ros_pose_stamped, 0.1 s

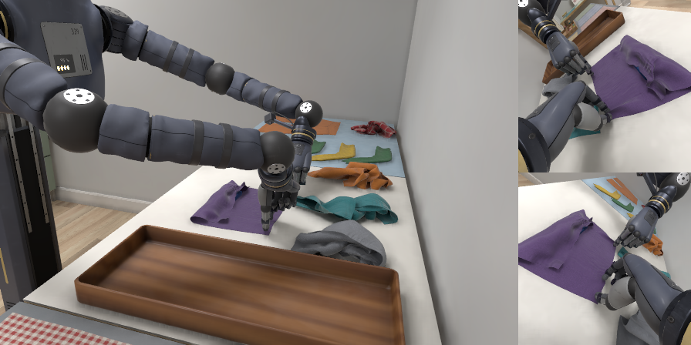R 604 -16 21, -7 4 -100, -3 100 4, 16, tips 15 25 124, 15 68 125, 6 43 74, -10 41 65, -21 39 59. L 602 153 15, -7 -4 -100, 3 100 -4, 0, tips 15 -39 124, 16 -52 126, 6 -45 63, -10 -43 56, -22 -42 51. Base. Camera 781 -744 401, -25 91 -34, 96 28 4
right_pose: {position: {x: 0.6039, y: -0.0164, z: 0.0206}, orientation: {x: 0.015, y: -0.999, z: -0.020, w: 0.034}}
right_gripper: {position: 0.0156}
right_thumb: {thumb_x: 0.0147, thumb_y: 0.0252, thumb_z: 0.1244}
right_index: {index_x: 0.0151, index_y: 0.0683, index_z: 0.1252}
right_middle: {middle_x: 0.0065, middle_y: 0.0433, middle_z: 0.0740}
right_ring: {ring_x: -0.0099, ring_y: 0.0408, ring_z: 0.0652}
right_little: {little_x: -0.0215, little_y: 0.0388, little_z: 0.0595}
left_pose: {position: {x: 0.6015, y: 0.1532, z: 0.0152}, orientation: {x: -0.015, y: -0.999, z: 0.018, w: 0.034}}
left_gripper: {position: 0.0000}
left_thumb: {thumb_x: 0.0149, thumb_y: -0.0387, thumb_z: 0.1244}
left_index: {index_x: 0.0164, index_y: -0.0523, index_z: 0.1259}
left_middle: {middle_x: 0.0065, middle_y: -0.0447, middle_z: 0.0631}
left_ring: {ring_x: -0.0098, ring_y: -0.0427, ring_z: 0.0558}
left_little: {little_x: -0.0218, little_y: -0.0416, little_z: 0.0510}
base: {forward: 0.0000, left: 0.0000, turn_left: 0.000}

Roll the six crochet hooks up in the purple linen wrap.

right_pose: {position: {x: 0.6047, y: -0.0171, z: 0.0173}, orientation: {x: 0.015, y: -0.999, z: -0.020, w: 0.035}}
right_gripper: {position: 0.0185}
right_thumb: {thumb_x: 0.0148, thumb_y: 0.0236, thumb_z: 0.1243}
right_index: {index_x: 0.0148, index_y: 0.0699, index_z: 0.1252}
right_middle: {middle_x: 0.0064, middle_y: 0.0430, middle_z: 0.0740}
right_ring: {ring_x: -0.0099, ring_y: 0.0397, ring_z: 0.0660}
right_little: {little_x: -0.0209, little_y: 0.0391, little_z: 0.0587}
left_pose: {position: {x: 0.6013, y: 0.1534, z: 0.0123}, orientation: {x: -0.015, y: -0.999, z: 0.018, w: 0.035}}
left_thumb: {thumb_x: 0.0167, thumb_y: -0.0564, thumb_z: 0.1179}
left_index: {index_x: 0.0203, index_y: -0.0320, index_z: 0.1170}
left_middle: {middle_x: 0.0065, middle_y: -0.0442, middle_z: 0.0634}
left_ring: {ring_x: -0.0100, ring_y: -0.0427, ring_z: 0.0557}
left_little: {little_x: -0.0213, little_y: -0.0410, little_z: 0.0512}
